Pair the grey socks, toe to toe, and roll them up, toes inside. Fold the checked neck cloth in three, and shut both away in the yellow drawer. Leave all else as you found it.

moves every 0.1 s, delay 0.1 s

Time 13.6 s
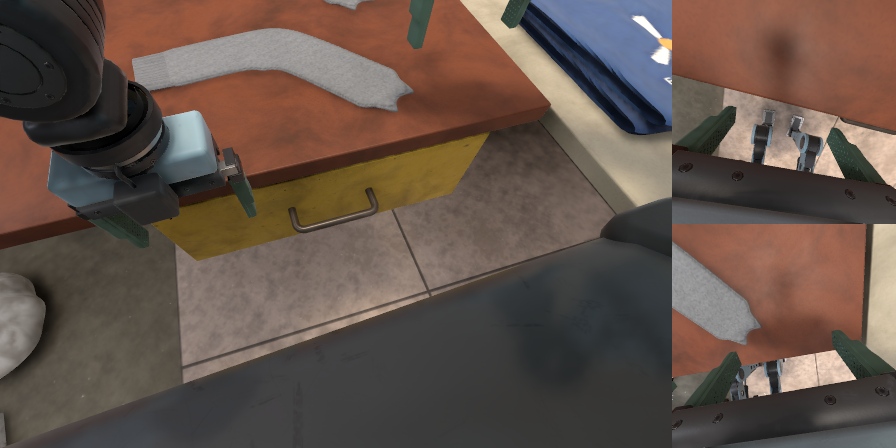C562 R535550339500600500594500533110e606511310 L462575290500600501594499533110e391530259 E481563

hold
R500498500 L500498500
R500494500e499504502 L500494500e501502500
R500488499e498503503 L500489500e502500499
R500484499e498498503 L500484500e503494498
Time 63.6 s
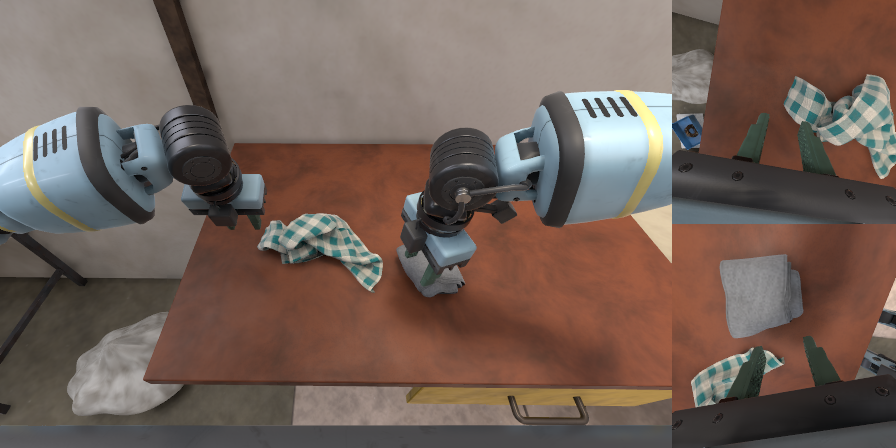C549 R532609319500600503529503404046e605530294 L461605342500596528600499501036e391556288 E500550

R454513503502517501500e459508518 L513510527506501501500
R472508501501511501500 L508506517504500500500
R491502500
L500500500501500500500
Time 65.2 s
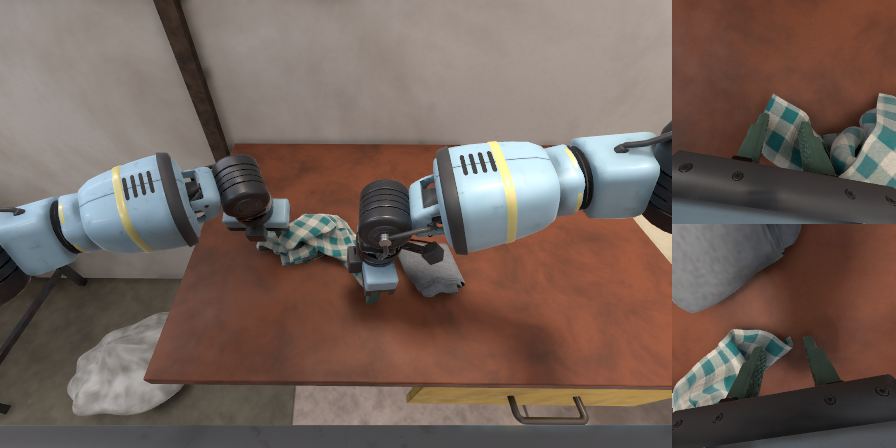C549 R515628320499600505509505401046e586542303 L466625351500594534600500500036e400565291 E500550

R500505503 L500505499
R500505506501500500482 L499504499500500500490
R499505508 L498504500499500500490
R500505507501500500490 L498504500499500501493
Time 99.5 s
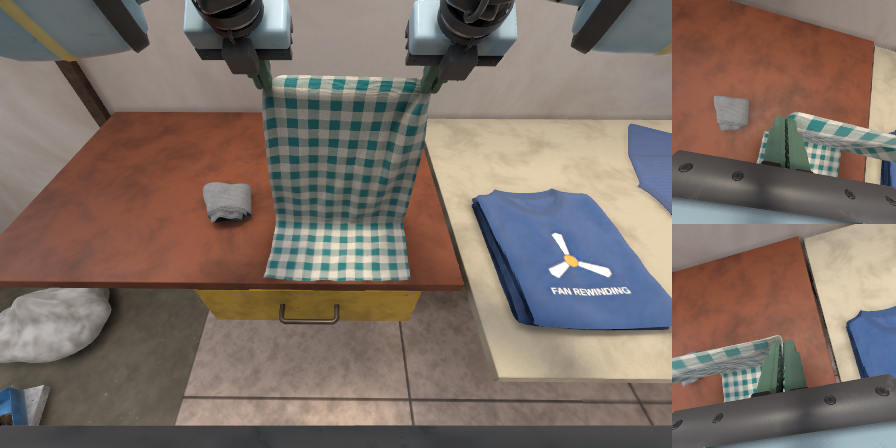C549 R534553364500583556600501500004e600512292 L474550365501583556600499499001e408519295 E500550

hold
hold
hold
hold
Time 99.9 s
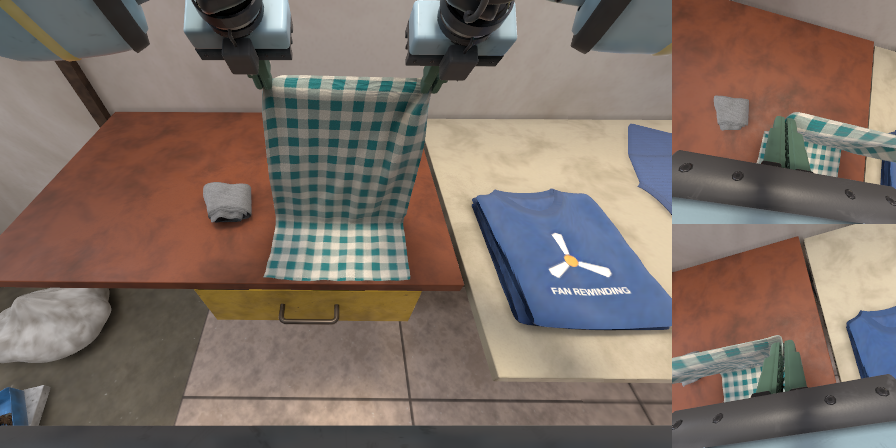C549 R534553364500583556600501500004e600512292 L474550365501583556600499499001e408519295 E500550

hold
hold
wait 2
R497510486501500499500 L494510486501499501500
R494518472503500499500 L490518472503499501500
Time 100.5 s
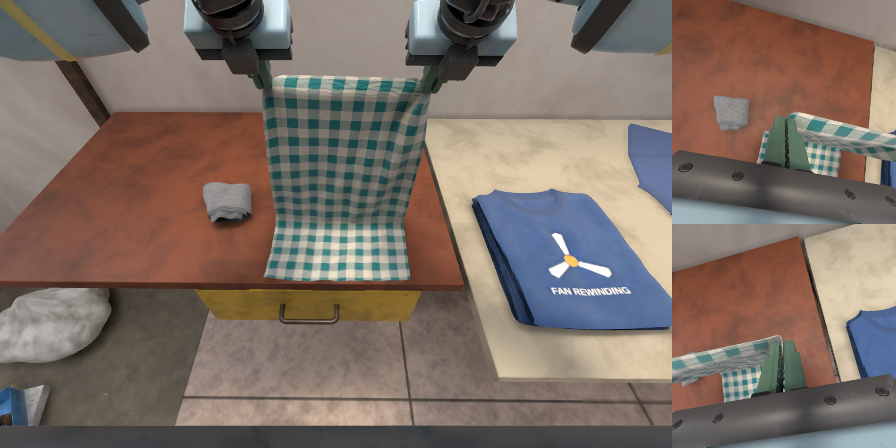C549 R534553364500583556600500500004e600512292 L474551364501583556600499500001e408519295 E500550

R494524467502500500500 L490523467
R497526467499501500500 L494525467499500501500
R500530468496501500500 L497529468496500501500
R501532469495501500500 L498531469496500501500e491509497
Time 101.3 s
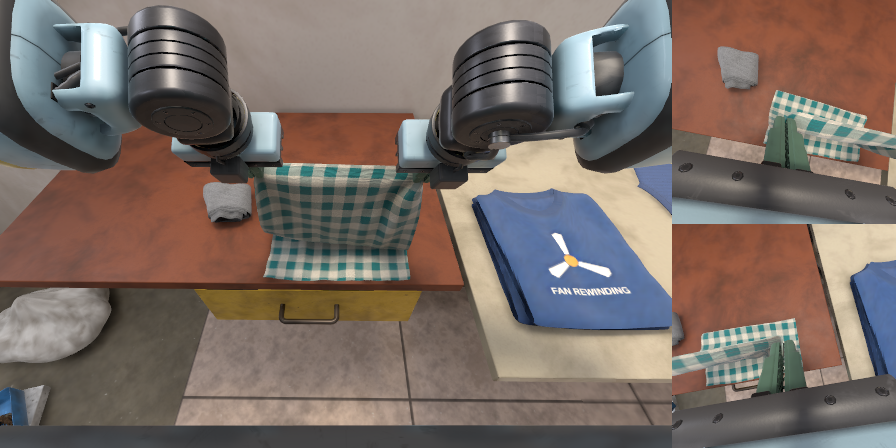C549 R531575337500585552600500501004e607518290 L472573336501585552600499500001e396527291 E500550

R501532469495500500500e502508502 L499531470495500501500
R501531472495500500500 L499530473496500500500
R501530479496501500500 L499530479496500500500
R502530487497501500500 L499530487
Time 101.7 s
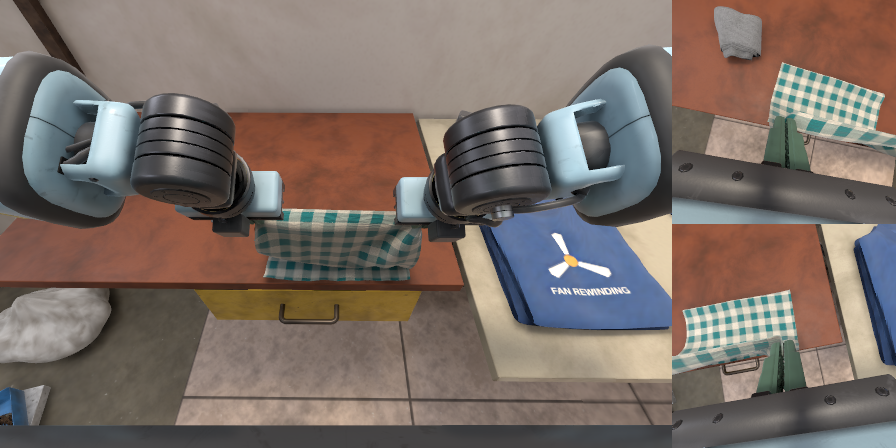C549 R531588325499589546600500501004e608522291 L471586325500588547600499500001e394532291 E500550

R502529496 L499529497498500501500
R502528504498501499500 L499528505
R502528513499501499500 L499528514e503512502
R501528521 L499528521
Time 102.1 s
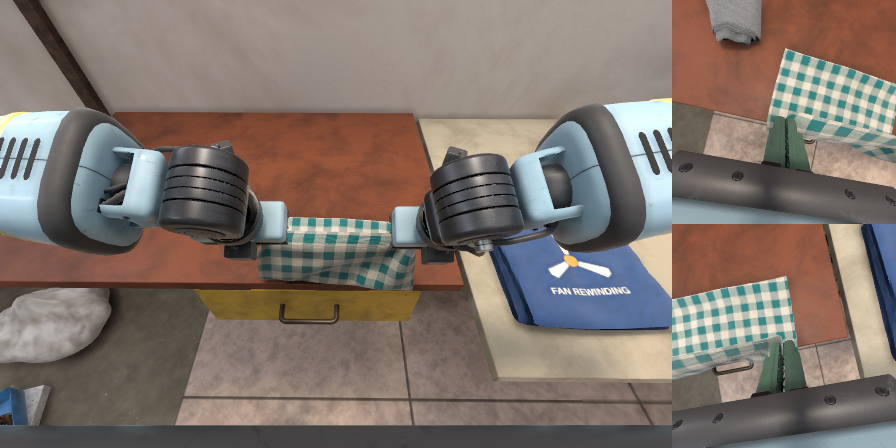C549 R532600325500590544600500501004e607529293 L471597325500589545600500501001e395539292 E500550

R502527527501500500500 L499527527501500500500
R502527530502500500500 L498528530
R502526531 L498527532502501501500
R502527532501501500500 L499527532502501501500e510512505
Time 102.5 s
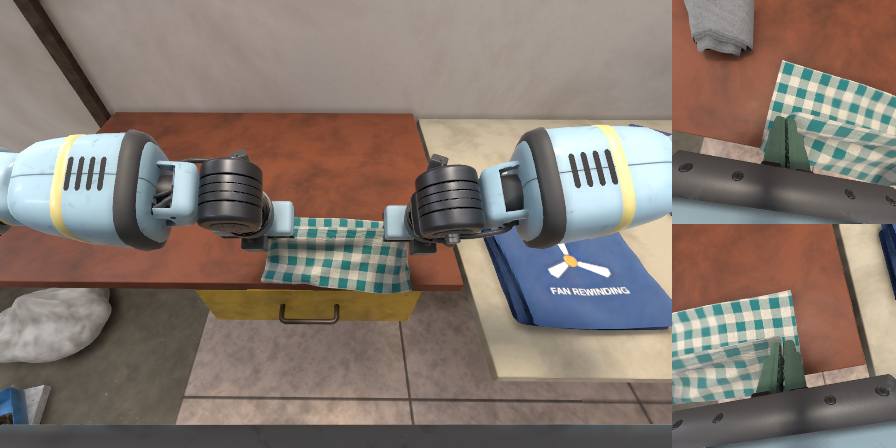C549 R531611338499589546600500501004e604536296 L471609338500589546600499501001e397545294 E500550

R503527532502501500500e488514507 L499527532502500501500
R503526532 L498526532502500500500
R502526532502501499500 L498527531502500500500
R503525529502501499508 L498525529502500501511
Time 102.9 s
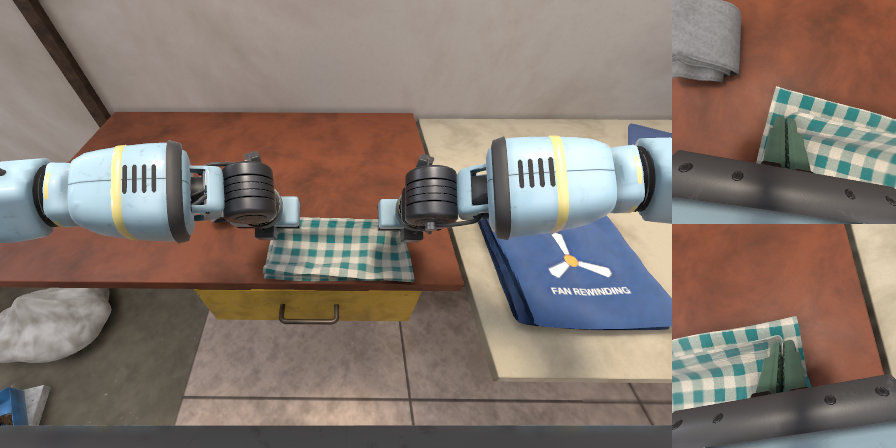C549 R531621353499588548600500501004e599542298 L472619352500587549600499500001e402550296 E500550

R505517518 L495517518
R507506506501500500517 L494506506500500500521
R504500500 L496501500
R504500499500500500511 L495501500500501500511
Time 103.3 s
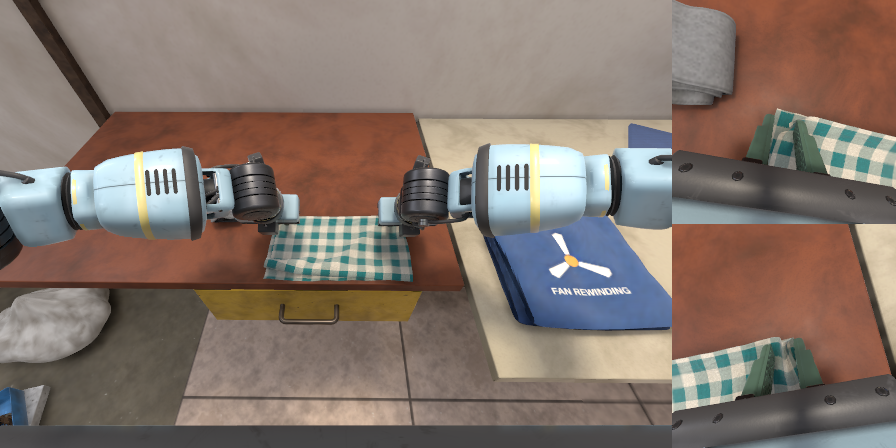C549 R533626359500587550600500501024e596546299 L470624359500587550600500501024e405554296 E500550

R505501501 L495501501
R505501501 L495500501
R503500500
hold
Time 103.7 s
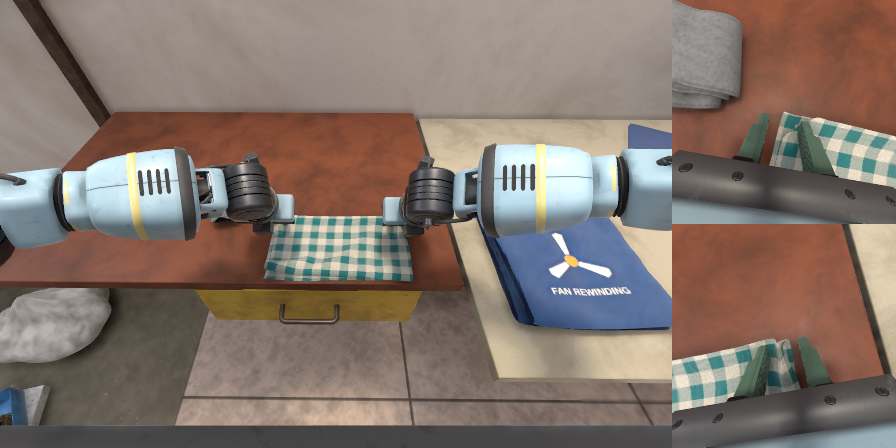C549 R535626360500587550600500501035e597546299 L468624360500587550600500500036e403554296 E500550

R500500500
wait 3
R499500500
hold
hold
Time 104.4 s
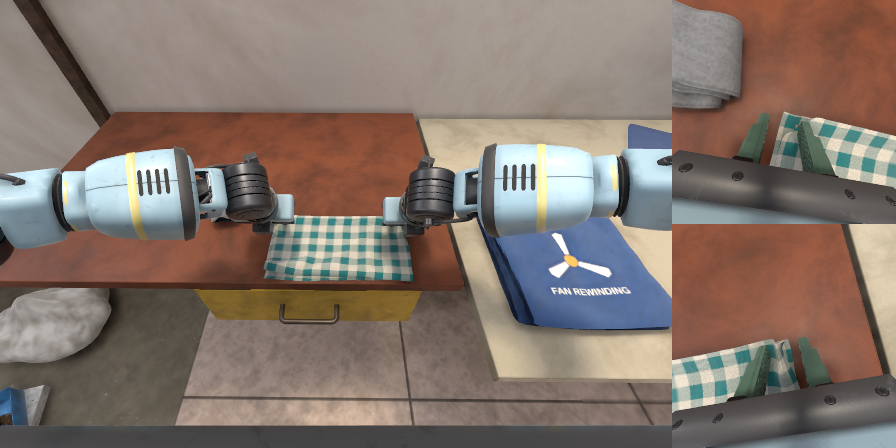C549 R535626360500587550600500501035e597546299 L468624360500587550600500500036e403554296 E500550

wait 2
R500483496499500501500 L500483497499500500500e498487500
R499467492498501501505 L500467494498500500529e495478500
R496463489498502502500 L501464494497504501500
R492474485498505503500 L502475494495509503500
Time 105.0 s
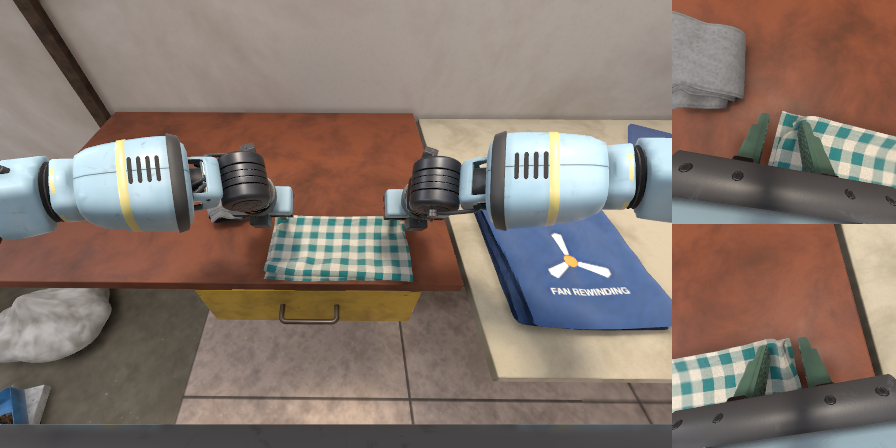C549 R535619358499587549600501500038e599542298 L468617359500587549600500500036e402550296 E500550

R483481482501509506500 L505481499494517505500
R476490476503512508500 L508491502493525507500
R472496472505515510500 L509498503493530508500
R469499471505517511500 L510501503492533508500e511494505
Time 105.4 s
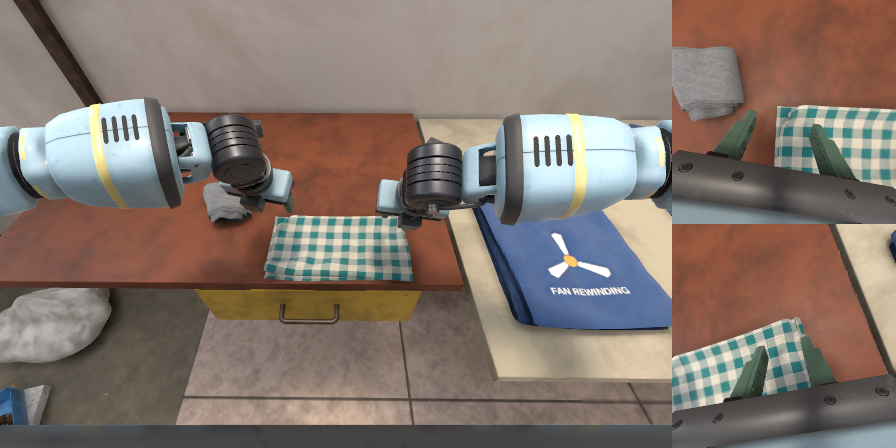C549 R528610350498587550599509488040e599539298 L470609357504591541597506475065e402544296 E500550

R468501470505517512500 L509502504492534509500e516495507
R468500470506518512500 L510502504492535509500e518498507
R469501470505518512500 L509502503492535509500
R469501470505517512500 L508502503492534509500
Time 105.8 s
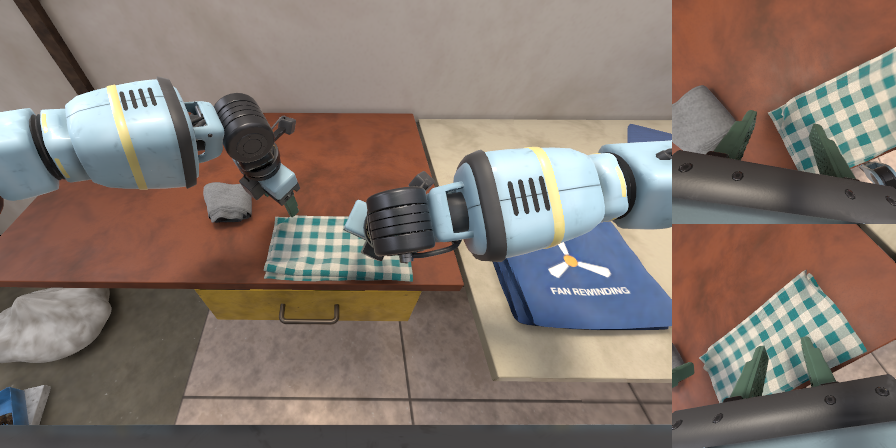C549 R515610336497582557589528464040e591544301 L474609359509596526570513430065e408542299 E500550

R470503470506517512500 L508502503493532508500
R471506471506518512500 L507502503493530507500
R473512473505518513500e464521503 L505501503494526507500
R475518475505517515500e463514502 L504501503496522506500
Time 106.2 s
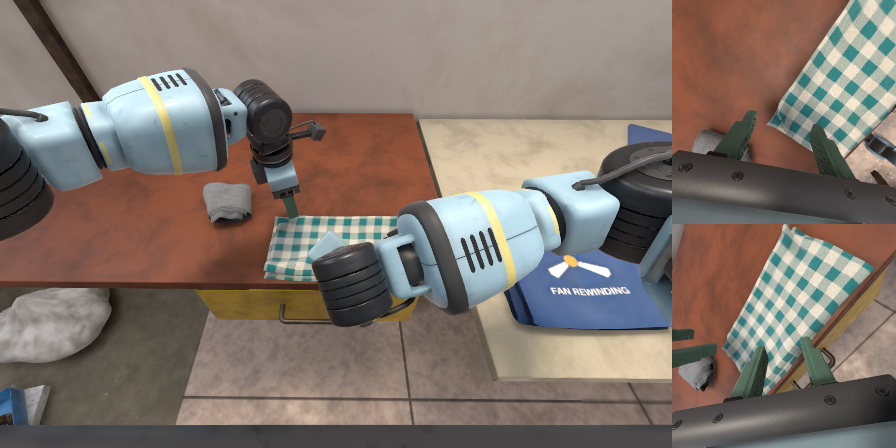C549 R501611323499577564570547446040e577554304 L477610361505599511527509404065e418544302 E500550

R479526478506517515500e462509500 L503501502497516504500
R481533479506518516500e460510498 L502500501498510503500
R483539482506518517500e461512495 L501499501499506501500
R485546483505517518500e463519492
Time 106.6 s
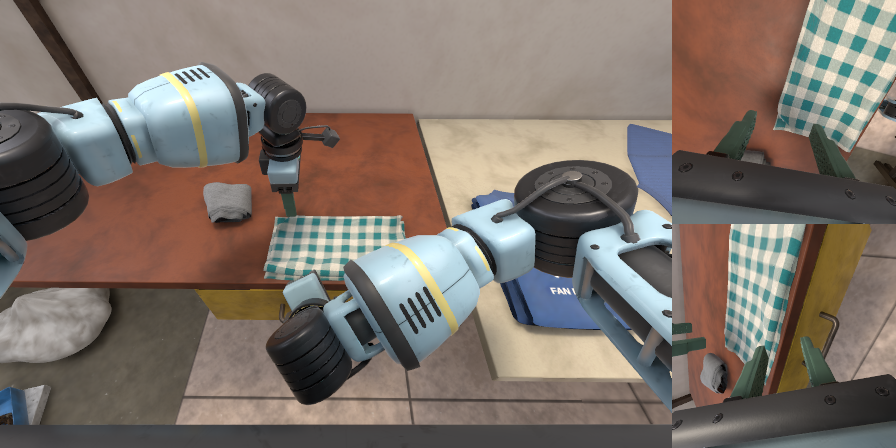C549 R492622312499571571540565435040e560559304 L479610362500600506502506400065e425544303 E500550

R486547484505517518500e471533486
R488544484505516517500e479543482
R493526490504510511500
R498509496
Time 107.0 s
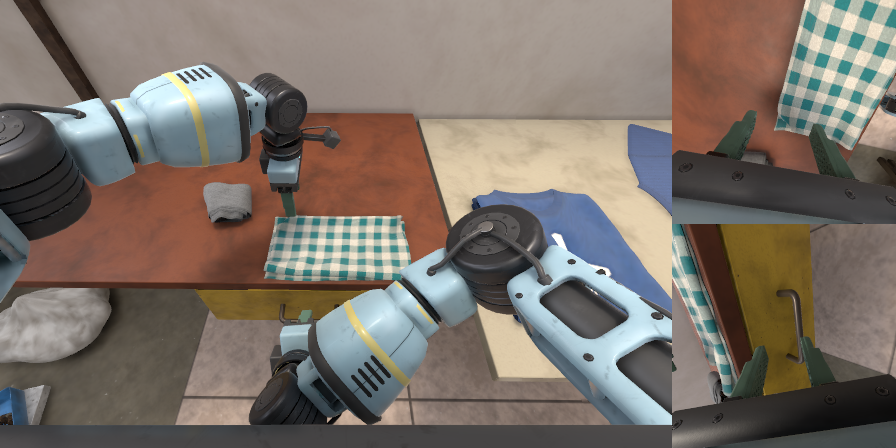C549 R485642305500565576504576435040e547573298 L479610362500600505500505400065e426544303 E500550

hold
hold
R500508508
R500516516
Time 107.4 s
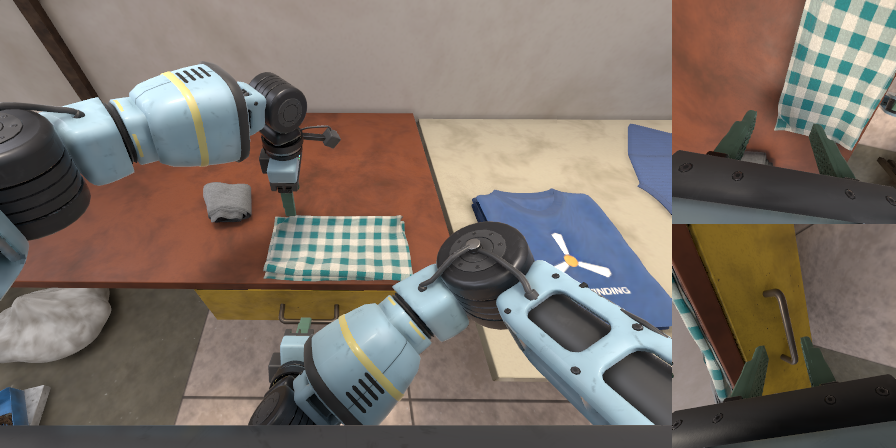C549 R485644304500564577500577436040e546575297 L479610362500600505500505400065e425544303 E500550

R501519518
R501519518
R501519518
R501517517500500500460
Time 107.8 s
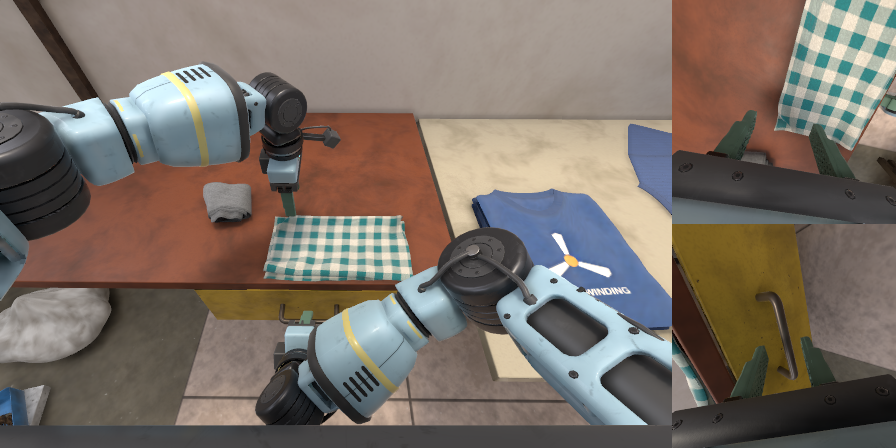C549 R485652311500564577500577436040e546578296 L479610362500600505500505400065e425544303 E500550

R500511510
R499504503
R500501501
hold
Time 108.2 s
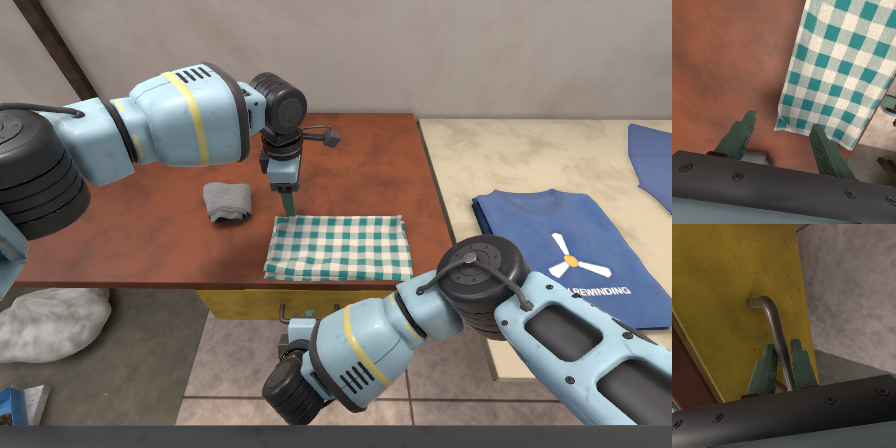C549 R485657316501564577500577436012e546579295 L479610362500600505500505400065e425544303 E500550

R500502501
R500502498498500500500
R500503481494500500500
R499504461488500500500
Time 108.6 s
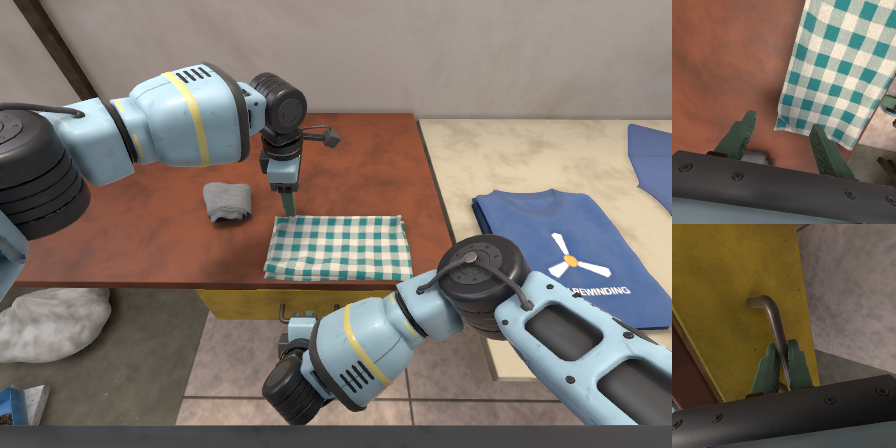C549 R485657316501565576500576435012e546579295 L479610362500600505500505400065e426544303 E500550

R499504444485500501500
R499505441484500501500
R499505442484500501500
R498505442483500501500
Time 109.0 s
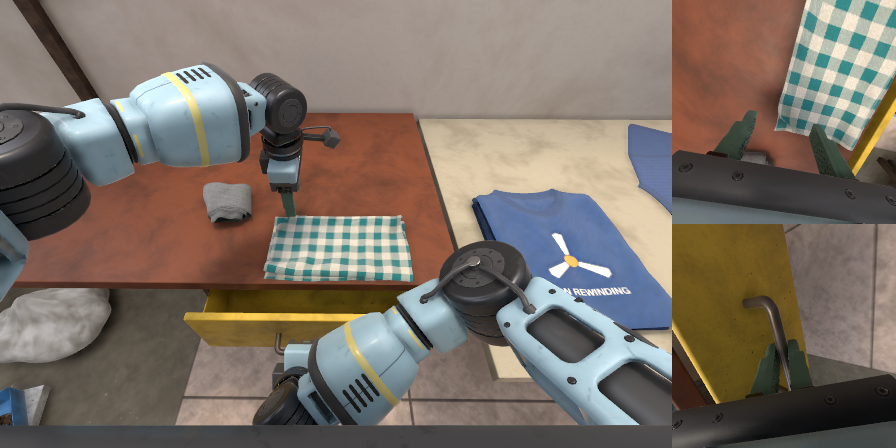C549 R485657297501577564500564423012e547581294 L479610362500600505500505400065e426544303 E500550

R498506442483500501500
R498506442483500501500e498512491
R498506442483500501500
R498506441483500502500
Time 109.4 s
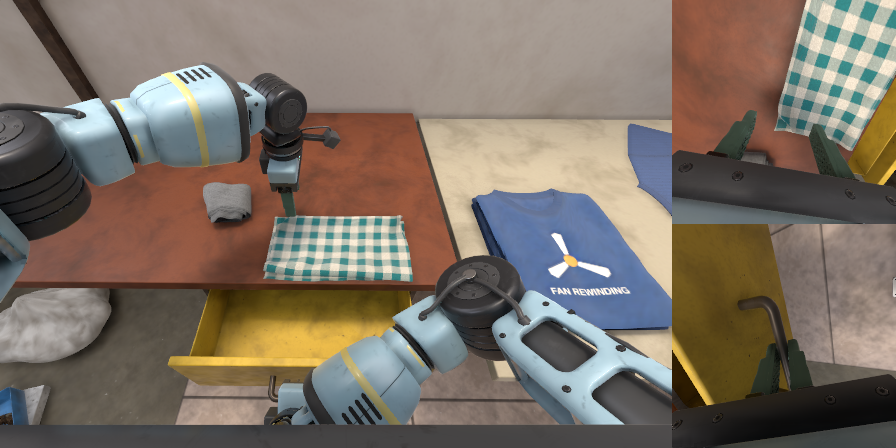C549 R485658276501588547500547412012e547586291 L479610362500600505500505400065e425545303 E500550

R498507441483500502500
R498506445484500502500
R498506463489500502500
R498506482
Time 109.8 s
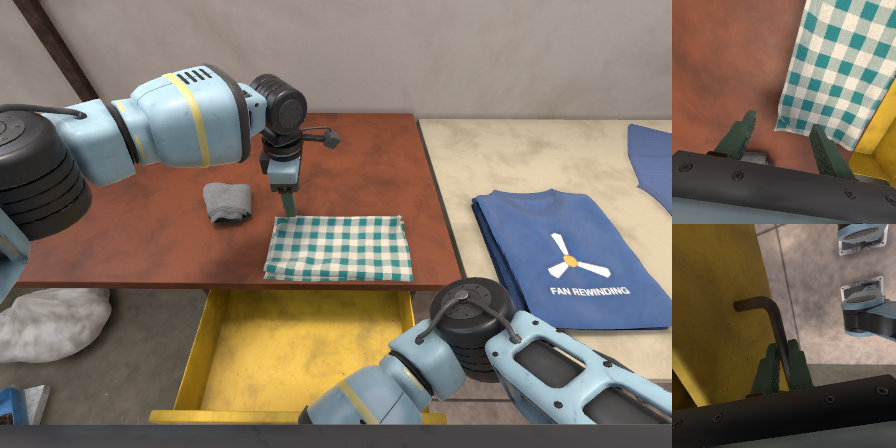C549 R485658256501596529500529404012e545591287 L479611362500600505500505400065e426545303 E500550

hold
hold
R498505494497501501522
R498505496
R498505497497500501500
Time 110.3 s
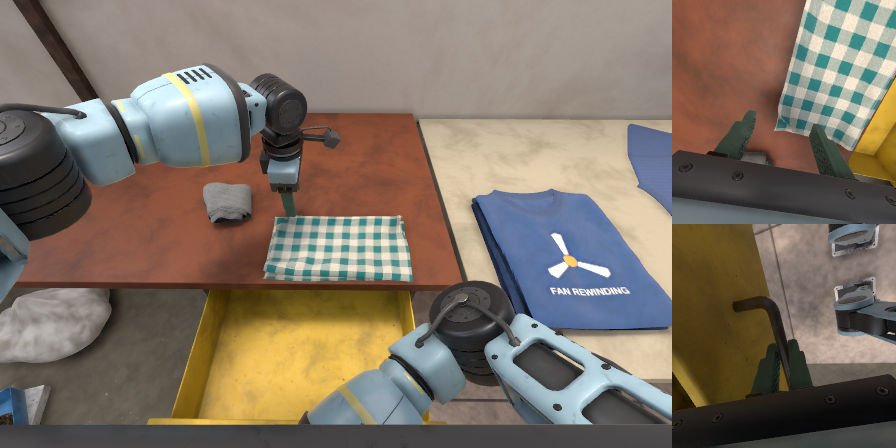C549 R485658255501596528500528404012e545592286 L479611362500600505500505400065e425545303 E500550

R500499501
R500482498498500500500
R500466494496501500500
R499457493493500500500
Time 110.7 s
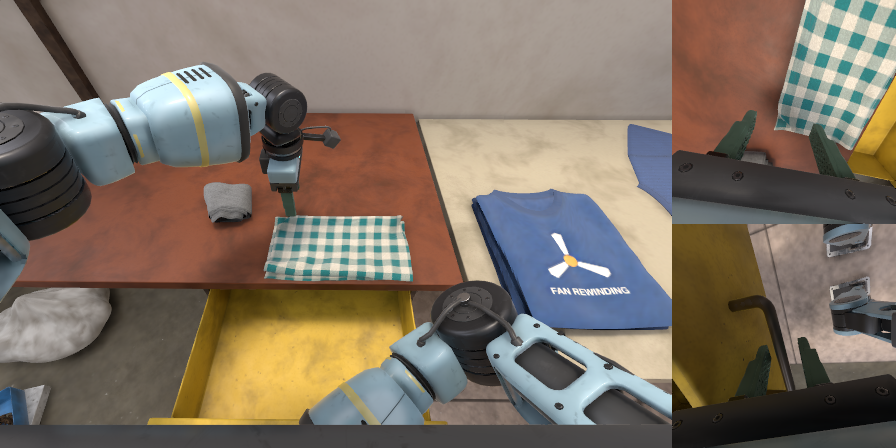C549 R485656254500597525500525403034e546592287 L479610362500600505500505400065e426544303 E500550

R500455496491500500516
R503457503491500500500e506477517
R506461510491500500500e510470521
R513470521493501500500e523474519
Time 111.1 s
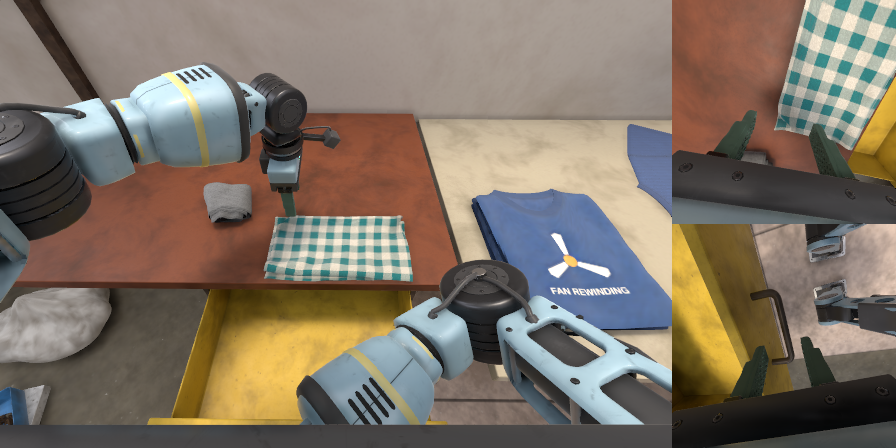C549 R485636252500599513500513401048e547585292 L479610362500600505500505400065e426545304 E500550

R520478530496501500500
R525484536498500500500
R526487540
R526488541
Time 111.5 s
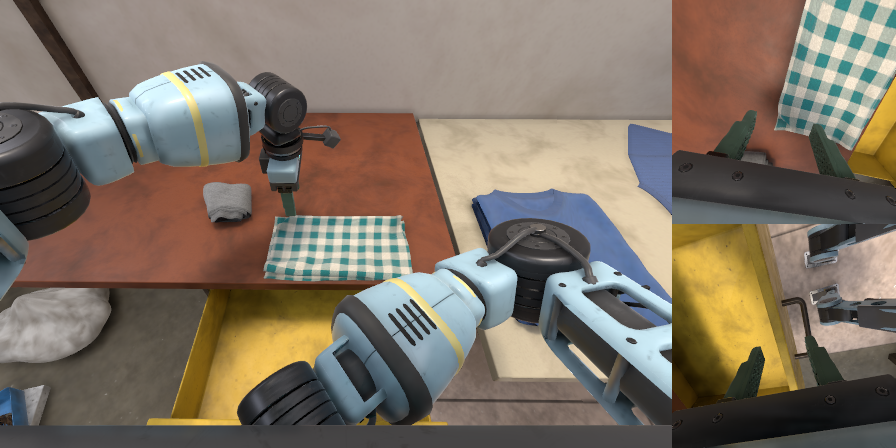C549 R493625265500600506499506400050e561574299 L479610362500600505500505400065e425544303 E500550

R526488541499500500500
R527488541
R527488541
R526488540
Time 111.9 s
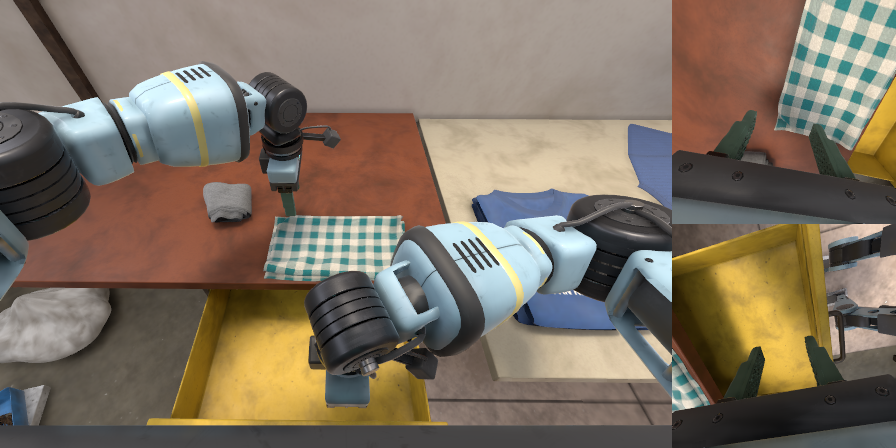C549 R505620283500600505500505400050e580566301 L479610362500600505500505400065e425544303 E500550

R526489540
R525489541499500500500
R524489542
R521490543
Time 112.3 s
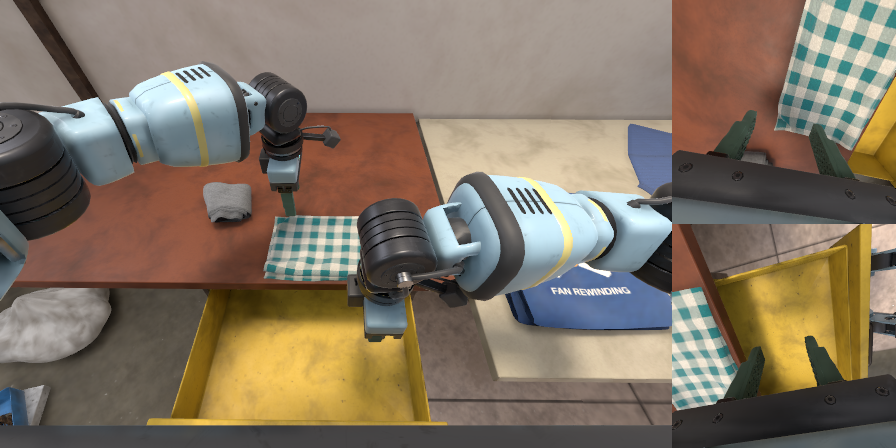C549 R516615301500600504500504400050e594560298 L479610362500600505500505400065e425544303 E500550

R517492543 L500500500500500501486
R513494545
R510495547 L500500500500500500500
R505497548
